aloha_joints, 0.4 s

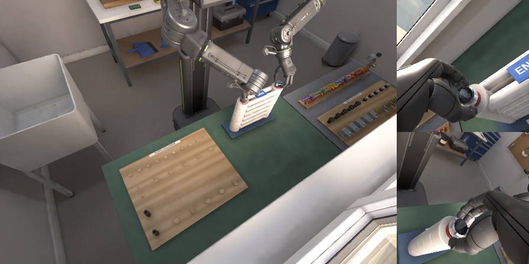R joints 79 28 -106 69 128 -70 -103, 497 -107 1033, 0 0 -100, -65 76 0, 33, tips 13 16 104, 20 62 105, 5 63 105, -8 34 55, -18 33 50. L joints 75 36 -106 110 31 -70 95, 504 95 1032, -1 -1 -100, -100 -4 1, 34, tips 13 -16 104, 20 -63 105, 5 -63 105, -8 -33 55, -18 -33 50. Torso joints 928. Base. Camera 885 -583 1642, -46 29 -84, 51 86 2
[1.314, 0.624, -1.847, 1.912, 0.541, -1.222, 1.650, 0.43, 0.013, -0.016, 0.104, 0.020, -0.063, 0.105, 0.005, -0.063, 0.105, -0.008, -0.033, 0.055, -0.018, -0.033, 0.050, 1.383, 0.491, -1.854, 1.198, 2.236, -1.230, -1.804, 0.42, 0.013, 0.016, 0.104, 0.020, 0.062, 0.105, 0.005, 0.063, 0.105, -0.008, 0.034, 0.055, -0.018, 0.033, 0.050, 0.928, 0.000, 0.000, 0.000]

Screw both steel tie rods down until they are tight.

[1.304, 0.606, -1.838, 1.909, 0.535, -1.284, 1.709, 0.43, 0.013, -0.016, 0.104, 0.020, -0.063, 0.106, 0.005, -0.063, 0.105, -0.008, -0.034, 0.056, -0.018, -0.033, 0.050, 1.386, 0.465, -1.857, 1.170, 2.230, -1.277, -1.854, 0.42, 0.012, 0.016, 0.104, 0.020, 0.062, 0.105, 0.005, 0.063, 0.105, -0.008, 0.034, 0.055, -0.017, 0.032, 0.050, 0.928, 0.000, 0.000, 0.000]
